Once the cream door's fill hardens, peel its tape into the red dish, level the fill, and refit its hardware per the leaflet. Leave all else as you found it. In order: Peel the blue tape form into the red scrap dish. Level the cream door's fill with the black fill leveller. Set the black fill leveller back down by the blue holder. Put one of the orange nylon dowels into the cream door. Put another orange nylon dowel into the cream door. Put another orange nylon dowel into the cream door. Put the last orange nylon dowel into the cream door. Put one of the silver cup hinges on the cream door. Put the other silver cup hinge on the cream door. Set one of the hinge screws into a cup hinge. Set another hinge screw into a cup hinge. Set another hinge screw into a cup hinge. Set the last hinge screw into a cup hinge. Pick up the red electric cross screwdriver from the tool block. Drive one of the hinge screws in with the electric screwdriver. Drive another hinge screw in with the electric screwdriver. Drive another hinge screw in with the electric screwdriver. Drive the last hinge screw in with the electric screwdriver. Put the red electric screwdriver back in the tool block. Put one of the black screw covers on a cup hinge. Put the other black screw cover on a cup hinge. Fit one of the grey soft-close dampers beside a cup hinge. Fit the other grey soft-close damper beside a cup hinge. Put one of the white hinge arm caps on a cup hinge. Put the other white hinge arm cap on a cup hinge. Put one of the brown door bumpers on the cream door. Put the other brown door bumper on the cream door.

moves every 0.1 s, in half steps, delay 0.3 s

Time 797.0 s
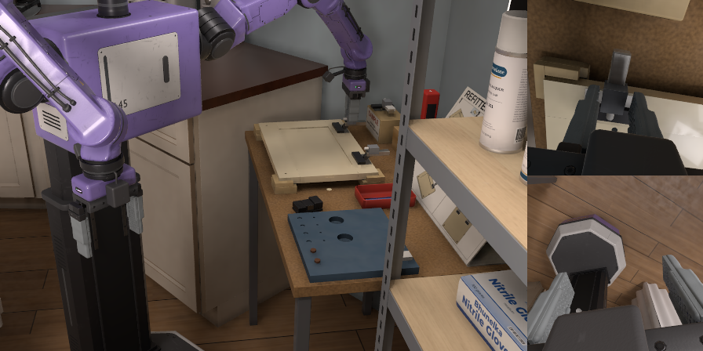C526 R439641479500600500433500425094e384524484 L570668705500600500514500401033e527559654

L507494351499500501500
L508498350
L507500349
L507500349
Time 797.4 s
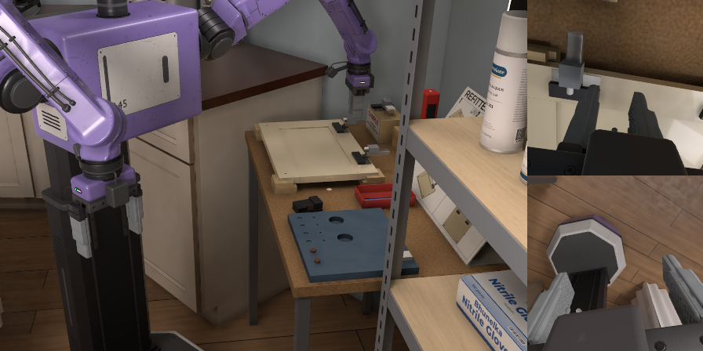C526 R439642479500600500433500425094e384524484 L571662687500600501514500401033e528548643

L507500349
L508500347
L507500349
L508500347
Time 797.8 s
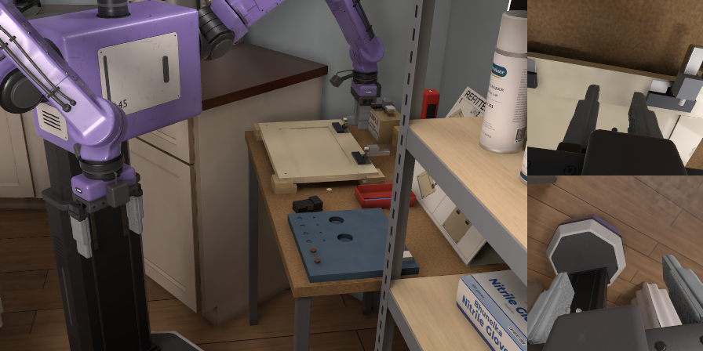C526 R439641479500600500433500425094e384524484 L572662665500600500514500401033e529543631

L507500349
L508500350
L507500349
L508500350e487502405
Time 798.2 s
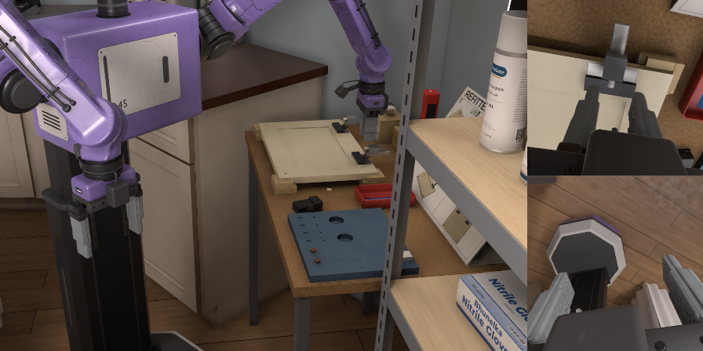C526 R439641479500600500433500425094e384524484 L574662642500600500515500401033e528540617

L507500349e484506402
L507502349
L507502349
L508500347
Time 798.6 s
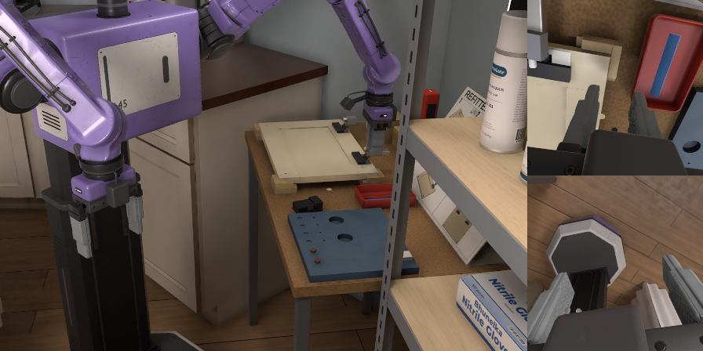C526 R439641479500600500433500425094e384523484 L575662619500600500514500401033e527540602

L507500349
L508500350
L508500350
L507500349
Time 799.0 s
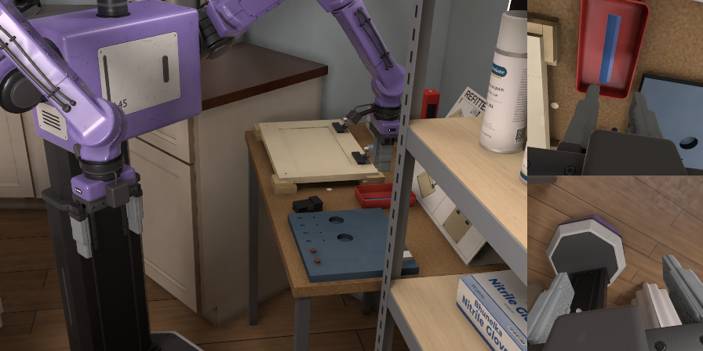C526 R439642479500600500433500425094e384523484 L576662596500600500514500401033e523542589

L508502347
L508504347
L508508350
L507516351
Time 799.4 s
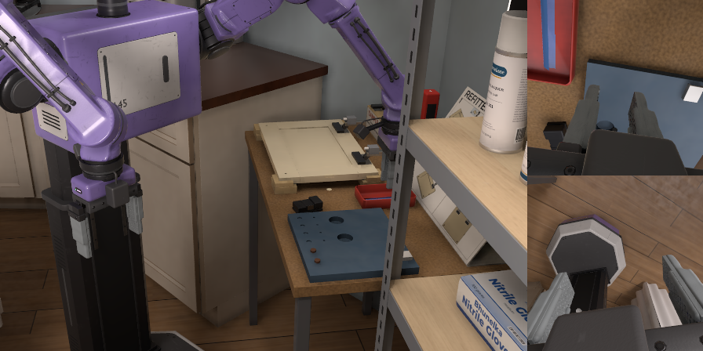C526 R439641479500600500433500425094e384523484 L578662573500600500514500401033e520547578

L507532357
L505548370
L504560402
L503562438
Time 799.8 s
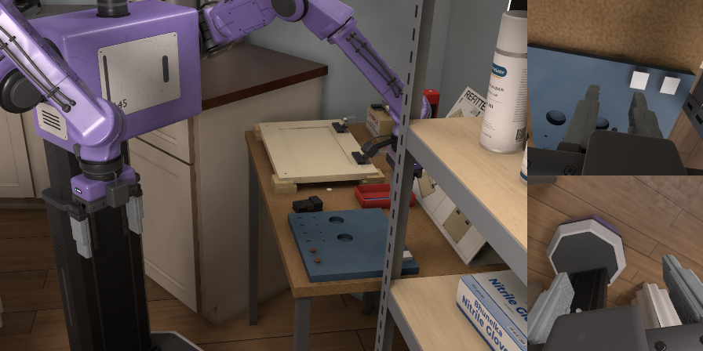C526 R439641479500600500433500425094e384523484 L579664550499600500515500401033e518556569

L501548470
hold
hold
hold
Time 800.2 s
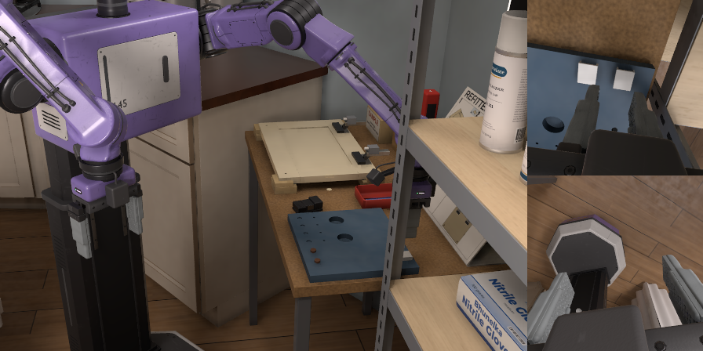C526 R439642479500600500433500425094e384523484 L579672535499600500515501401033e519568565

hold
L501520499
L501538499500498500500
L501552499
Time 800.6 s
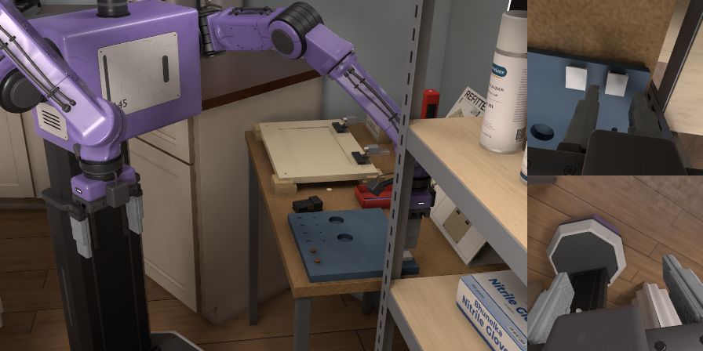C526 R439641479500600500433500425094e384523484 L579674535499600500514500401033e519569565

L501552499
L500540500
L500526500
L500514500
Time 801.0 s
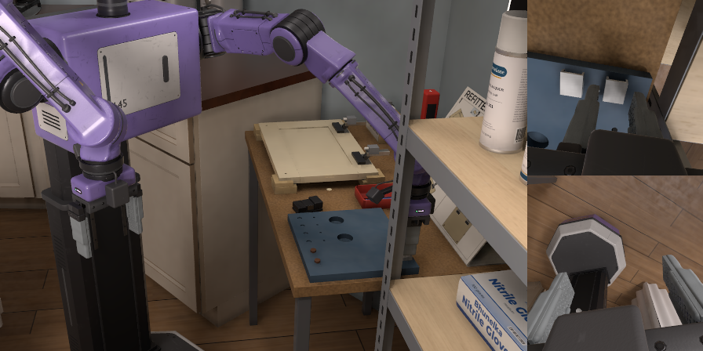C526 R439641479500600500433500425094e384523484 L580681534499600500515500401033e521575565

hold
hold
L500500500499500499467
hold
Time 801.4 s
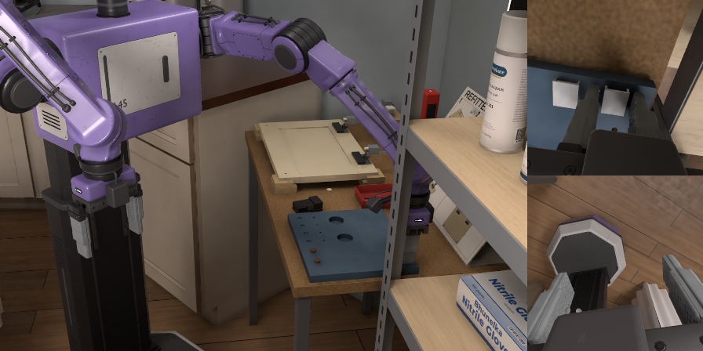C526 R439641479500600500433500425094e384523484 L580684534499600500515500401033e521577565

hold
hold
hold
hold
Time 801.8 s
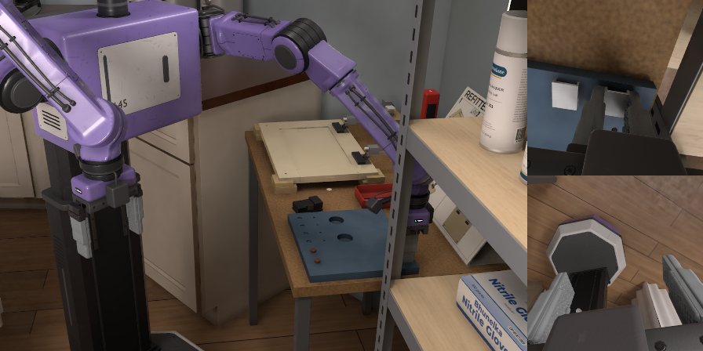C526 R439642479500600500433500425094e384523484 L580684534500600499515499401023e521577565

L500472503e490480493
L500442508
L500410531
L499394561
L498402596
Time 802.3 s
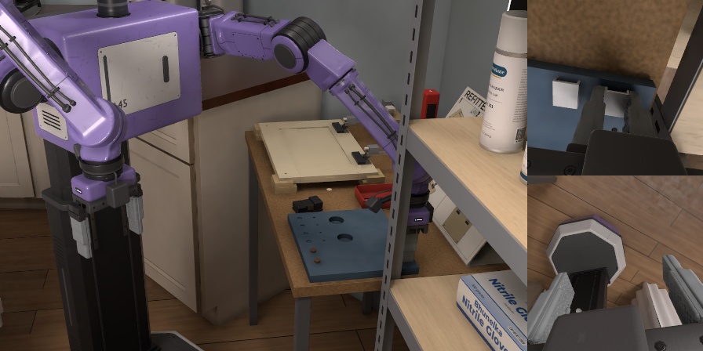C526 R439642479500600500433500425094e384524484 L580681535500600499515499401023e520575564

L496420623
L498442641
L496458651
L496472654
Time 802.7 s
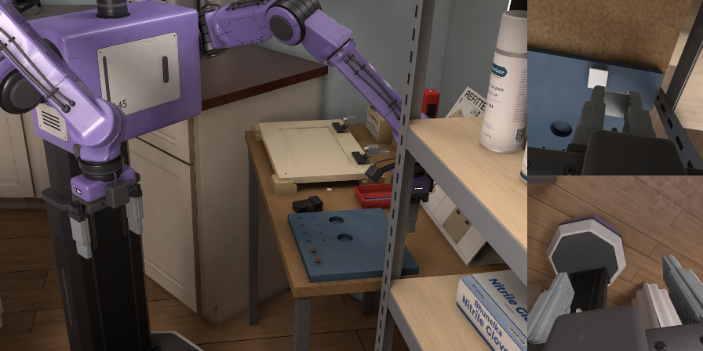C526 R439642479500600500433500425094e384524484 L580666546501600499515499401023e518558568

L496482657
L495490658
L495494658e523468568
L495498658e523474571
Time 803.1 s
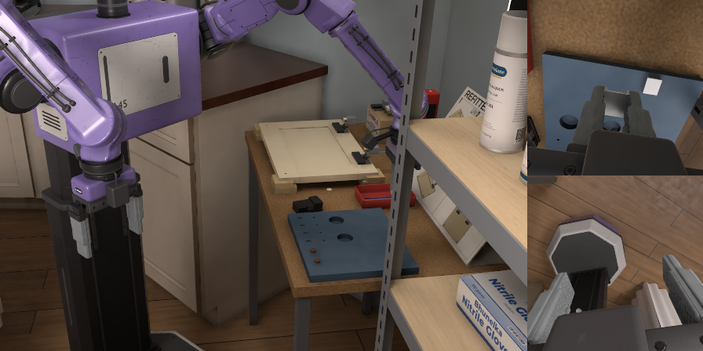C526 R439642479500600500433500425094e384524484 L580661569500600499515499401023e520547578

L496500660e523478573
L498500658503500500500e526482582
L498500658e524486586
L496500657e523490588
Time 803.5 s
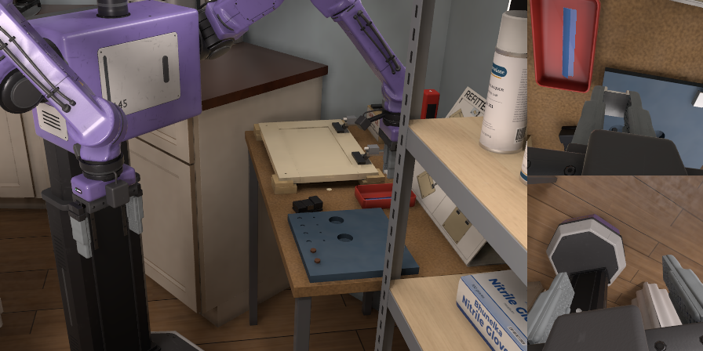C526 R439642479500600500433500425094e384524484 L579660592500600499515499401023e523542589

L496500657
L495502658
L495502658
L495502658
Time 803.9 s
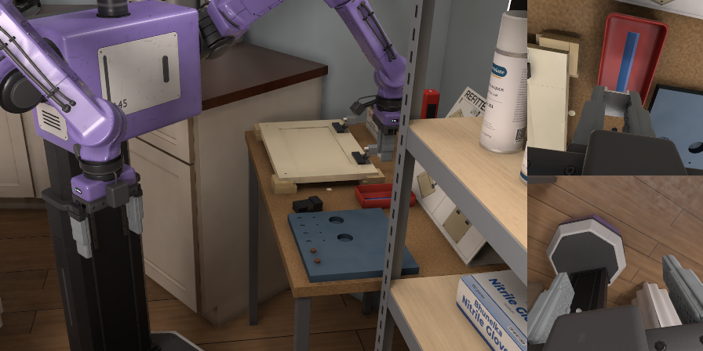C526 R439641479500600500433500425094e384523484 L579660616500600500515499401023e527540603

L496500657
L496500657
L496500657
L496500657
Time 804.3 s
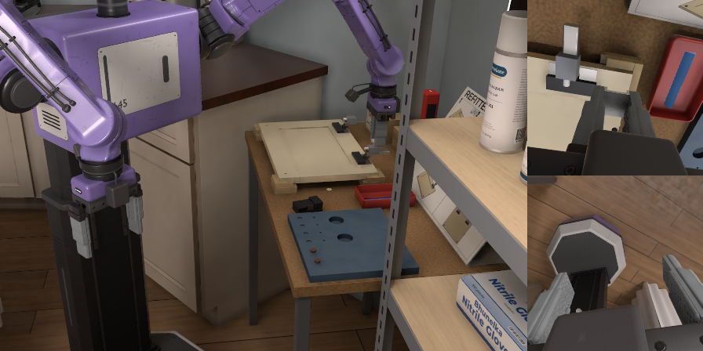C526 R439642479500600500433500425094e384523484 L579660640500600499515499401023e529541618

L496500657
L498500658
L498500658
L496500657
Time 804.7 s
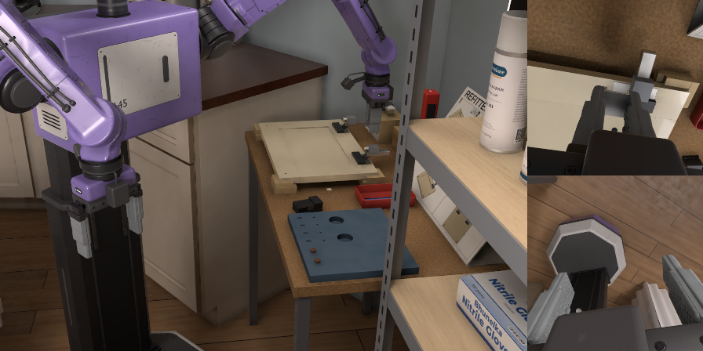C526 R439642479500600500433500425094e384523484 L578660664500600499515499401023e530545632

L496504657
L496514651
L496530640
L496548603
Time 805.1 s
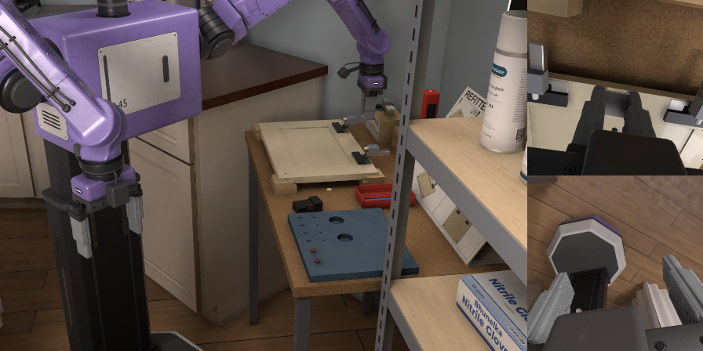C526 R439641479500600500433500425094e384523484 L578660688500600499515499401023e529552645

L497558562
L500548528
hold
hold
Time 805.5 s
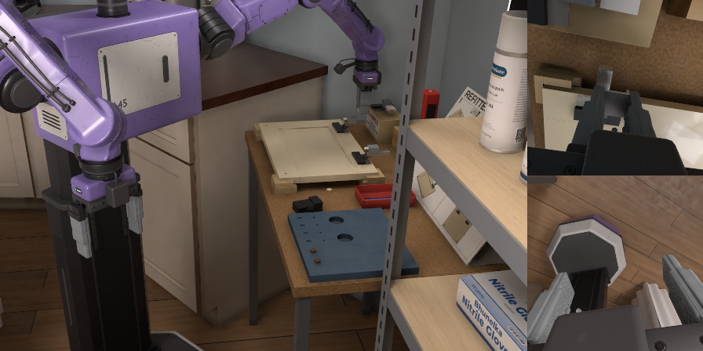C526 R439641479500600500433500425094e384523484 L578666706500600499515499401023e528565657

hold
hold
L500502500
hold
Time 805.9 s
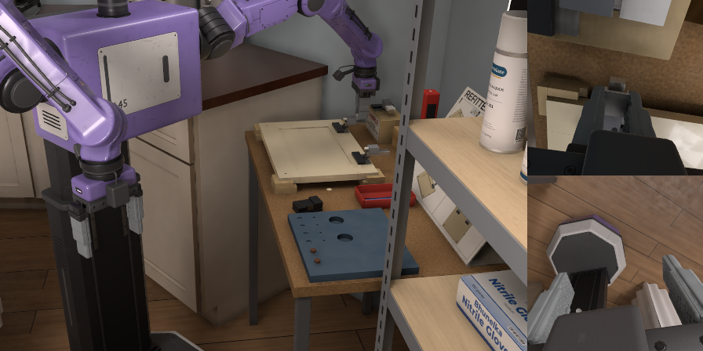C526 R439642479500600500433500425094e384523484 L578669707500600500515500401023e528568658

L499508501
L499512501500500503500
L497516503
L499514501
L500512500500500500500
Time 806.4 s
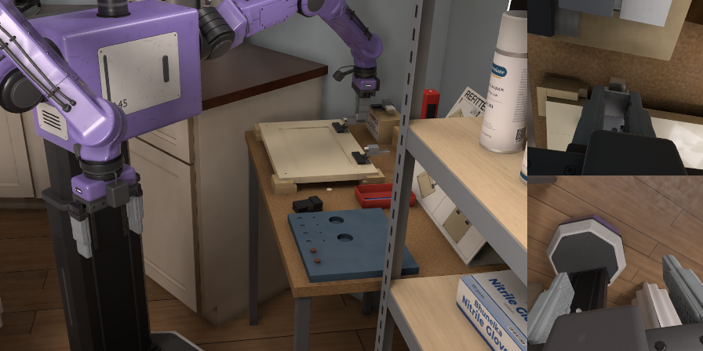C526 R439641479500600500433500425094e384523484 L578670708500600500515500401023e528569658

L500508500
L500506497
hold
L500506494
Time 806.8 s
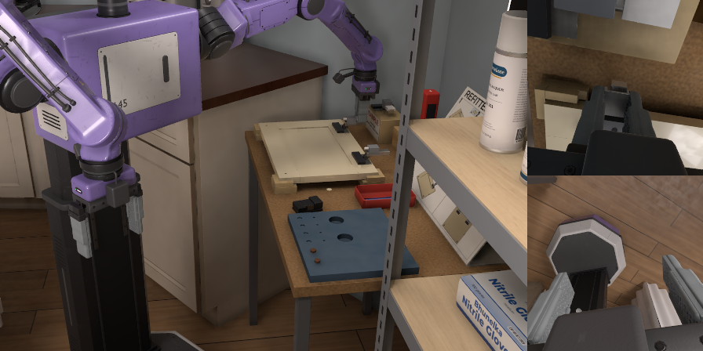C526 R439641479500600500433500425094e384523484 L578672708499600500515500401023e528571659

L500506494
hold
L500506500
L499508501
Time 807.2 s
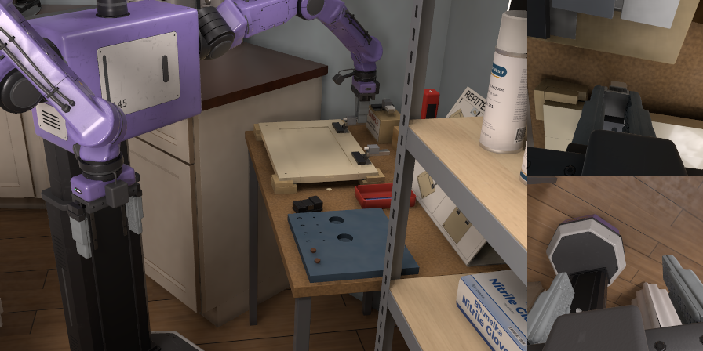C526 R439641479500600500433500425094e384523484 L578672708500600500515500401023e528571659

L499510501
L499514501
L499518501
hold
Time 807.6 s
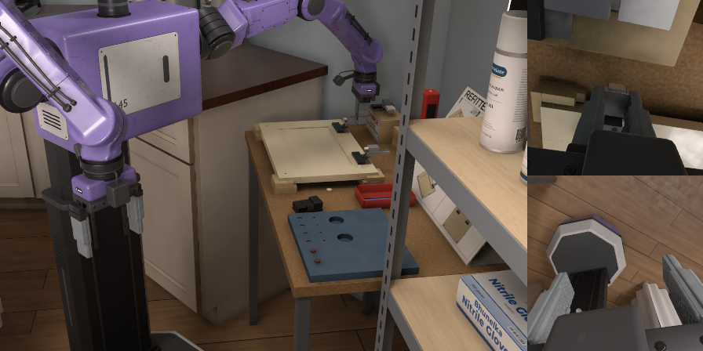C526 R439641479500600500433500425094e384523484 L578673707499600500515500401023e528571659

hold
hold
hold
L499508499
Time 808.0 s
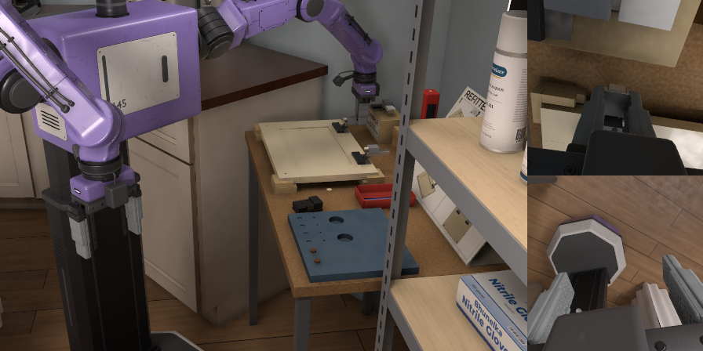C526 R439642479500600500433500425094e384523484 L578674707500600500515500401023e528572660

L500502500
L500500500
L500500500500500500510
hold
hold
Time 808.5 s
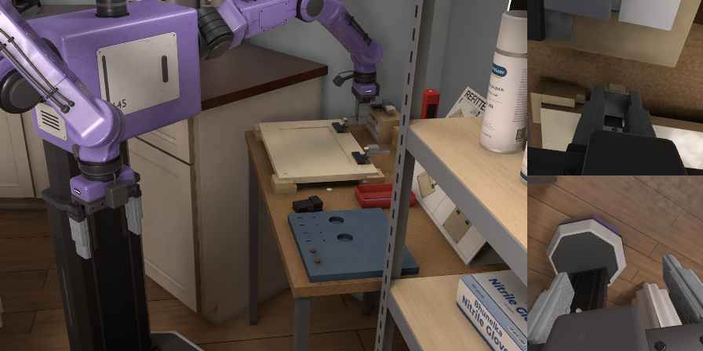C526 R439642479500600500433500425094e384523484 L578674707500600500515500401023e528572659

L500498500
hold
hold
hold
hold
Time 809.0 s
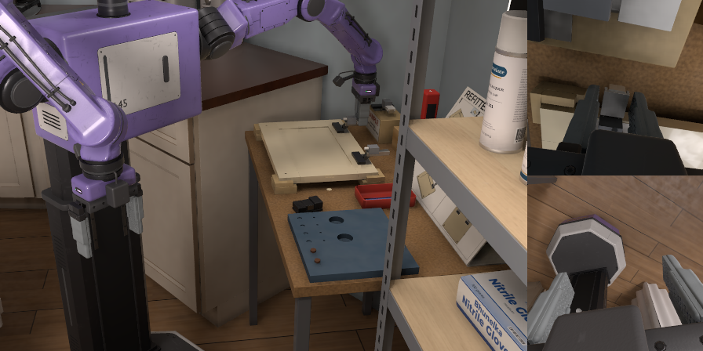C526 R439641479500600500433500425094e384523484 L578674707500600500515500401033e528571659

L499472496
L500448486
L500432452
L498436414
L498454380
L498472360
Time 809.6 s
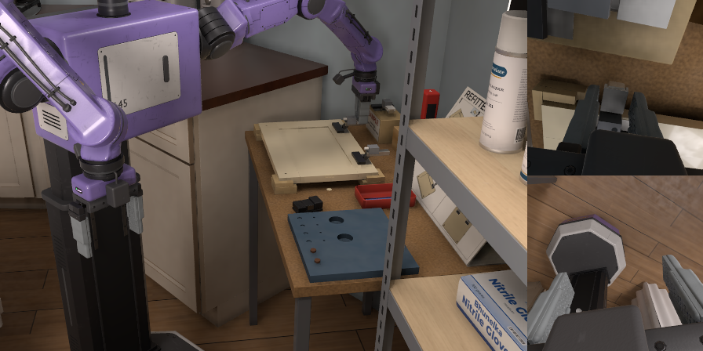C526 R439641479500600500433500425094e384523484 L578670706500600500515500401033e528566657

L499486350e511434409
L498494349
L497498347
L498500346
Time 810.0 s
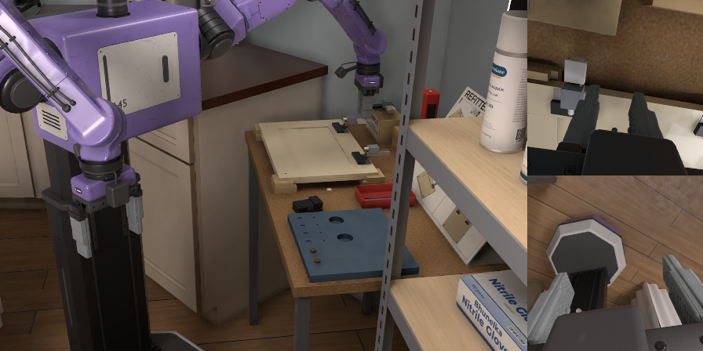C526 R439642479500600500433500425094e384523484 L578663689500600501515500401033e530553645

L498500346499500501500
L498502346
L498502346
L498502349
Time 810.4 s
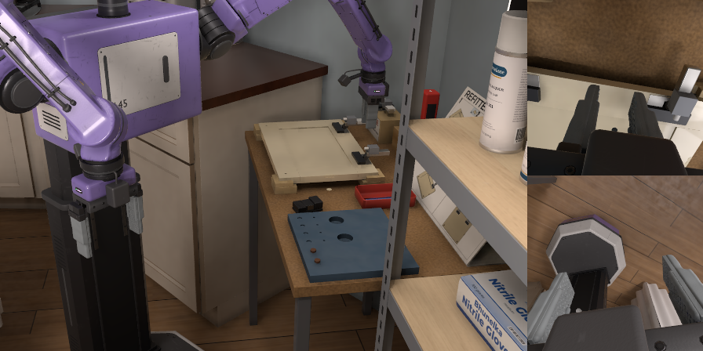C526 R439641479500600500433500425094e384523484 L578662666500600501515501401033e531546631

L498500349
L498500349
L499500347
L499500347
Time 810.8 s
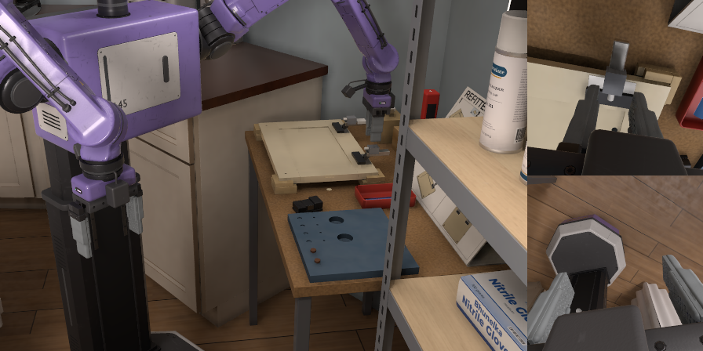C526 R439641479500600500433500425094e384523484 L578662643500600500515501401033e530542617

L498500346
L497500347
L497500347
L498500349e474514410
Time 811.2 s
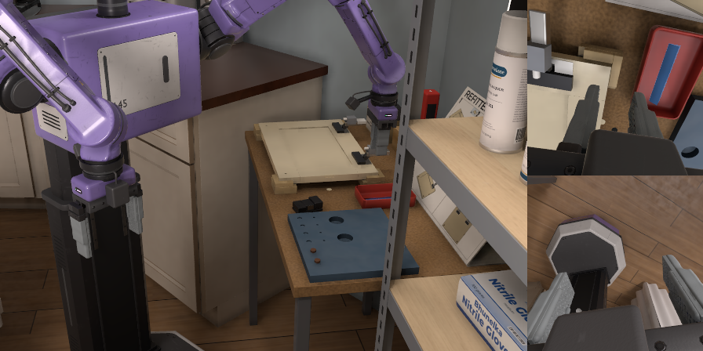C526 R439641479500600500433500425094e384523484 L578662620500600501515501401033e528541604

L499500347
L499500347
L499502347
L499502347
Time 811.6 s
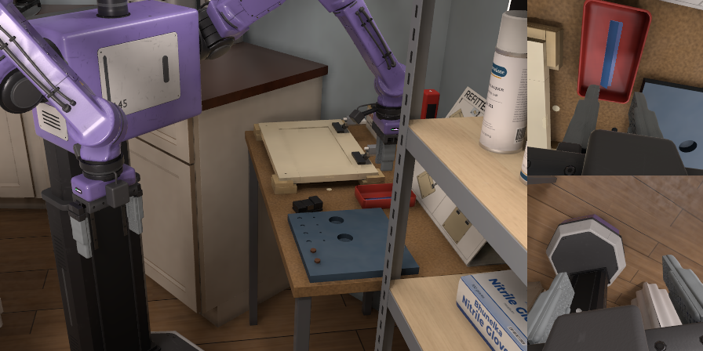C526 R439641479500600500433500425094e384523484 L578662597500600501515501401033e524543590

L499508347
L498514349
L497532356
L497548367
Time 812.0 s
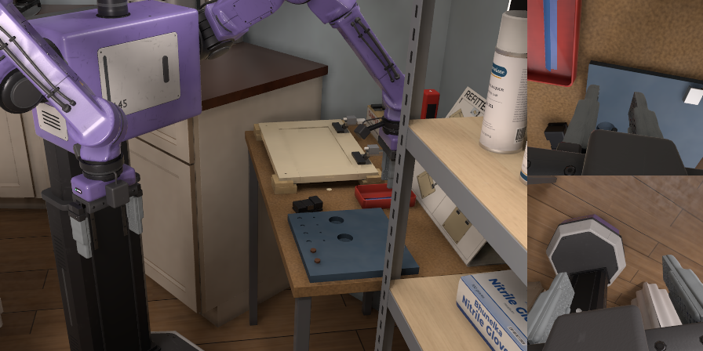C526 R439641479500600500433500425094e384523484 L578662574500600501515501401033e520547578

L497560401
L498564436
L500548469
L500530489
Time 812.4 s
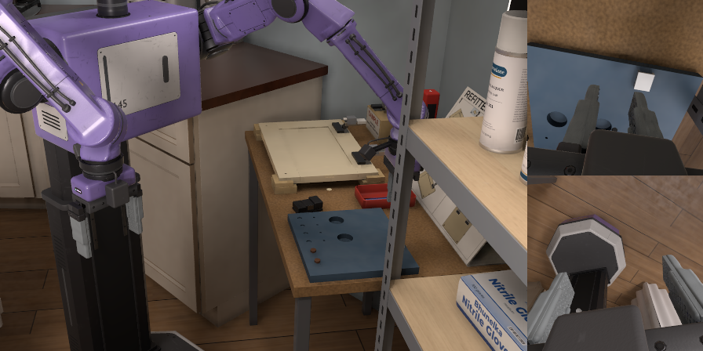C526 R439641479500600500433500425094e384523484 L577667552499600501515501401033e518557569

hold
hold
L500500500
hold
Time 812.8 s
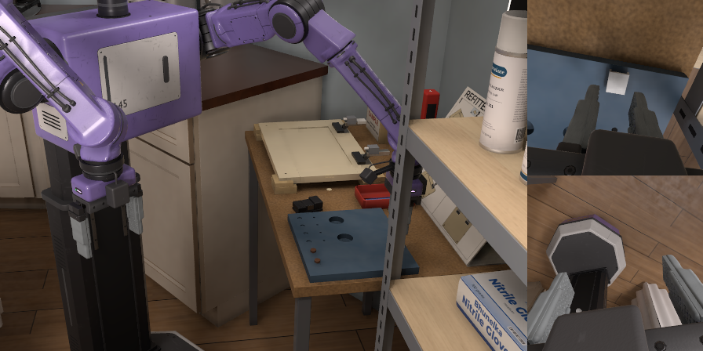C526 R439641479500600500433500425094e384524484 L577674546499600500515501401033e520563567

L501502501
L503518500
L501536499
L501550499
L501552499
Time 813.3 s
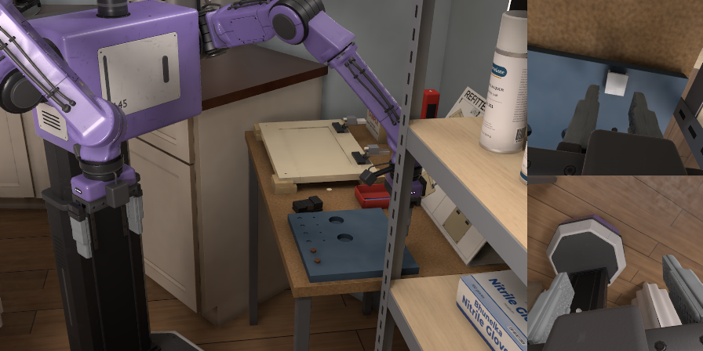C526 R439642479500600500433500425094e384524484 L577675546499600500515500401033e520563568

L500540500
L500526500
hold
L500506500
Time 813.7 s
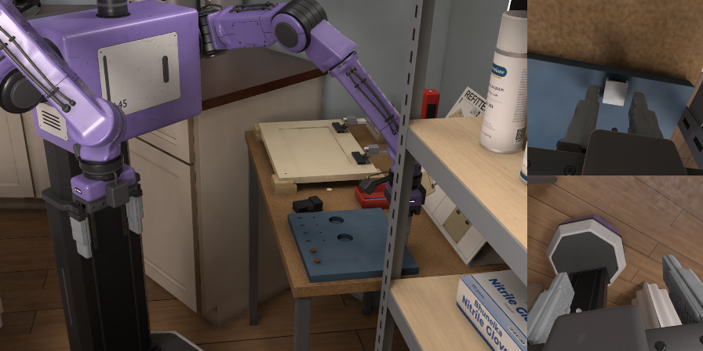C526 R439642479500600500433500425094e384524484 L578681546499600500515500401033e522569567

hold
L500502500500498500467
hold
hold
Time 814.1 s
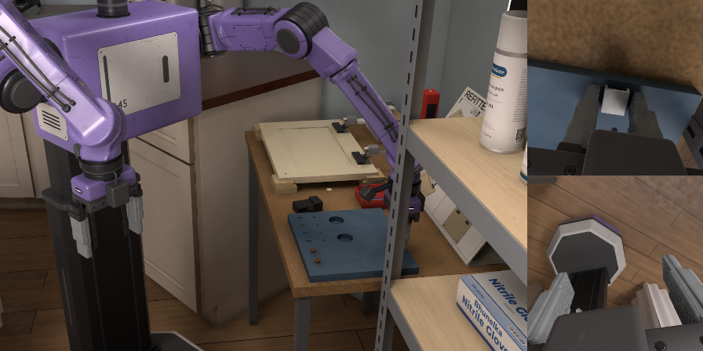C526 R439641479500600500433500425094e384524484 L578684546499600500515500401033e522570567

hold
hold
hold
L501472501e490480496
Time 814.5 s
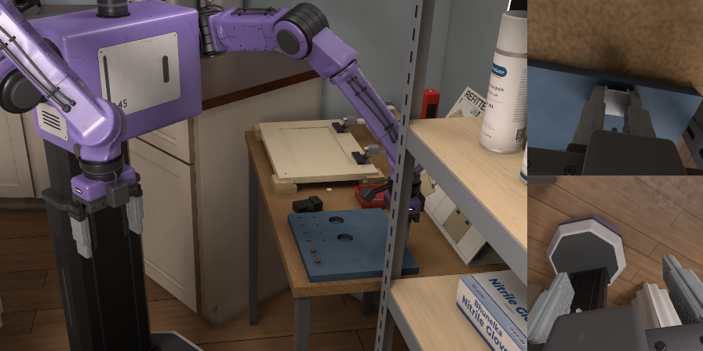C526 R439642479500600500433500425094e384524484 L578684546499600500516500401023e522570567

L501444507
L504414527
L503400551
L506406585
L507420609
L509440630
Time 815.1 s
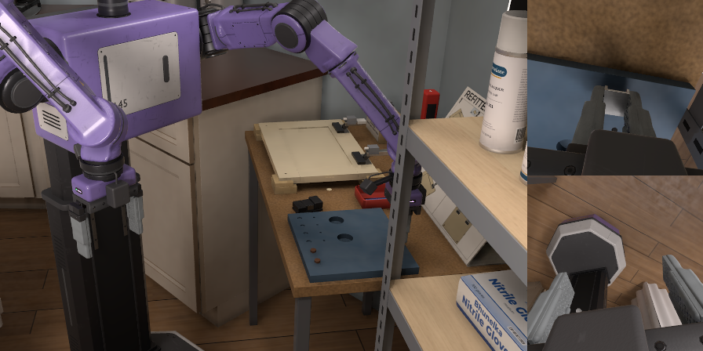C526 R439642479500600500433500425094e384523484 L578676548500600500516500401023e520562568

L509456639500502500500
L510470646
L510480646e521464569
L510486648e524474569
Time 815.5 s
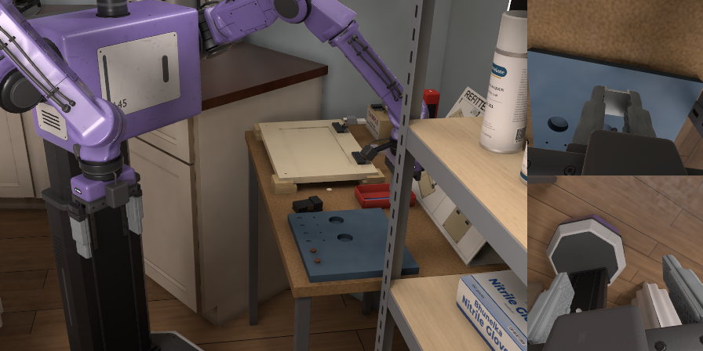C526 R439642479500600500433500425094e384523484 L579664564500600500516500401023e520549577

L510492646
L512496647501500501500
L512498647
L510500648
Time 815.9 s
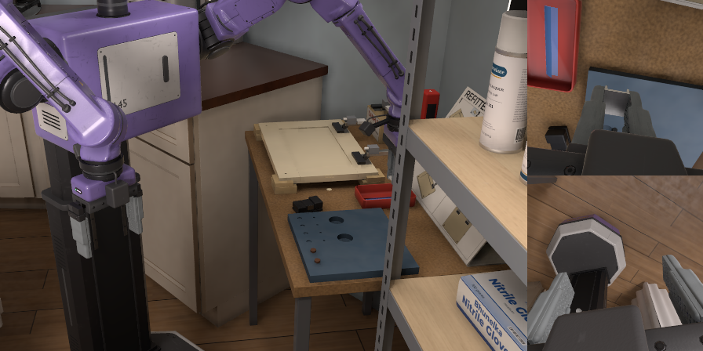C526 R439642479500600500433500425094e384523484 L581660586500600499515499401023e524544588

L510500648
L510500648
L510500648
L510502648
